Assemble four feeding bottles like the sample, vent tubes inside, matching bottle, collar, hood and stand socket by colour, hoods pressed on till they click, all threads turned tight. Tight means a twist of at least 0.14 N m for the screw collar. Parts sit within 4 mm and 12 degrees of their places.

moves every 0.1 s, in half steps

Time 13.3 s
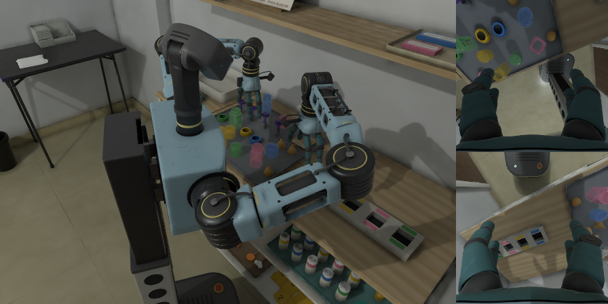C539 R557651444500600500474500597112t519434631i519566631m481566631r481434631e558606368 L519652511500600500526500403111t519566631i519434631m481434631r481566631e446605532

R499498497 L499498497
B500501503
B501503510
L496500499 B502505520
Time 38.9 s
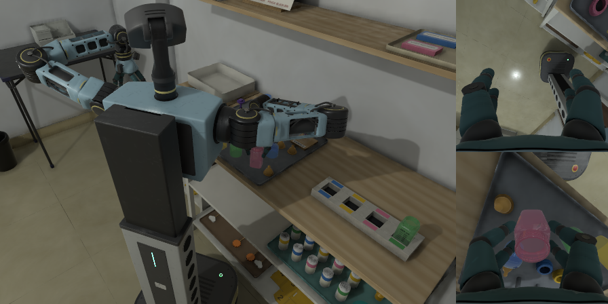C539 R529704509500600500405500530046t519469631i519532631m481531631r481469631e577631452 L398652549500600500593500464111t519566631i519434631m481434631r481566631e339605501

R504454495500506500500
R518426483500510500500e509472467
R536410467500512500500e508470437
R562420445500516500500e510476398
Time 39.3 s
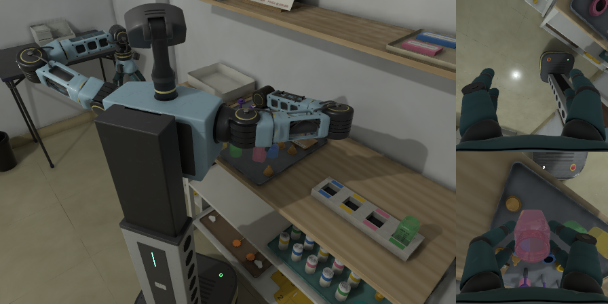C539 R533691506500600500406500535046t519469631i519532631m481531631r481469631e578627447 L398652549500600500593500464111t519566631i519434631m481434631r481566631e338605501

R583442426500516500500
R597470414500516500500
R603488409498516499500
R606498406498516499500
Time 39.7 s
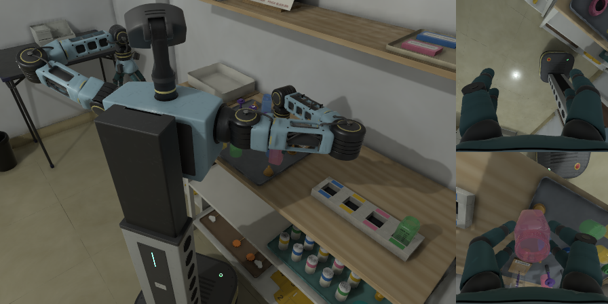C539 R549686492500600501410499544046t519469631i519532631m481531631r481469631e578626423 L398651548500600500593500464111t519566631i519434631m481434631r481566631e339605501

R608502407498516499500
R608504407498516499500e447514378
R608504407498516499500e444516394
R606506406498516499500
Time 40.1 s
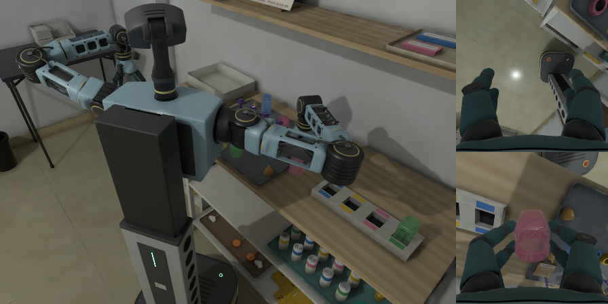C539 R568686476499600501415499552046t519469631i519532631m481531631r481469631e569629401 L398651548500600500593500464111t519566631i519434631m481434631r481566631e339605502

R606504406499516497500
R606504406499516497500
R606504406499516497500e455504450
R608504407498516499500e466504464
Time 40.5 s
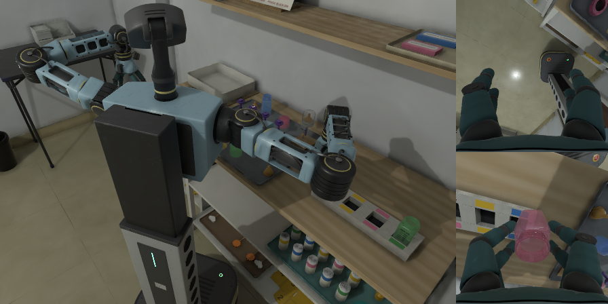C539 R586687461499600501420499560046t519469631i519532631m481531631r481469631e560630390 L398651548500600500593500464111t519566631i519434631m481434631r481566631e339605502

R608504407498516499500e475506475
R608504407499516497500e479506481
R606504406499516497500
R606504406499516497500
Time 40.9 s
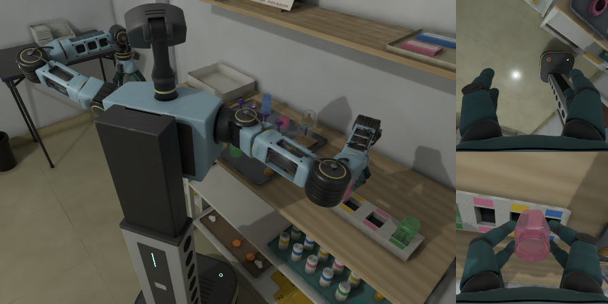C539 R604688445499600501426499567046t519469631i519532631m481531631r481469631e556631386 L398651548500600500593500464111t519566631i519434631m481434631r481566631e339605502

R606506406499518497500
R605508410499518497500
R597510414499516497500e516502516
R577516430497516497500e519508519
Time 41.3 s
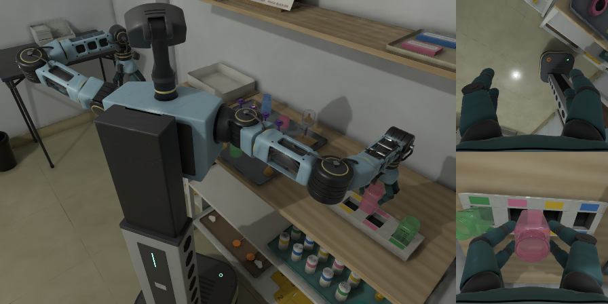C539 R622689430499600501433498574046t519469631i519532631m481531631r481469631e558630387 L398651548500600500593500464111t519566631i519434631m481434631r481566631e339605502

R555518448497514497500e516506516
R530514472497510497500
R513508485499506497500
hold
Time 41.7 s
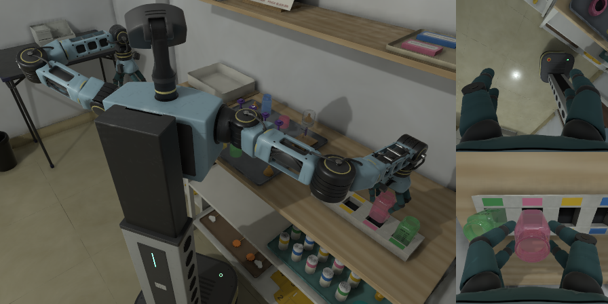C539 R627692425500600500437500578046t519469631i519532631m481531631r481469631e560631389 L398651548500600500593500464111t519566631i519434631m481434631r481566631e339605502

hold
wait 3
R497498501
hold
hold
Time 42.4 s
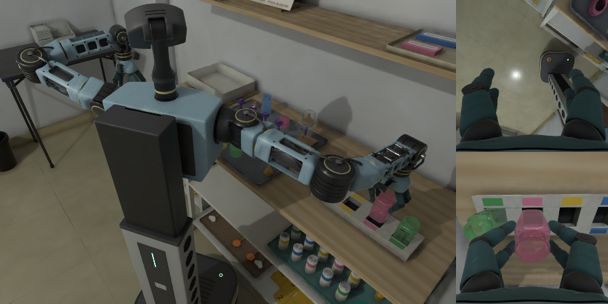C539 R627692426500600500438500578046t519469631i519532631m481531631r481469631e560631389 L398651548500600500593500464111t519566631i519434631m481434631r481566631e339605502

hold
R498514499
R499528502
R499538502
R500538500
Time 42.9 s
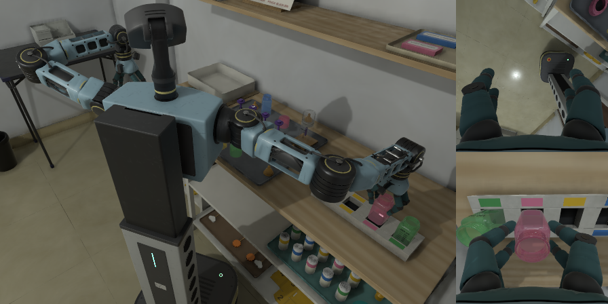C539 R627696426500600500438500578046t519469631i519532631m481531631r481469631e560631390 L398651548500600500593500464111t519566631i519434631m481434631r481566631e339605502

R498536499500500500500
R499532497
R497522497
hold
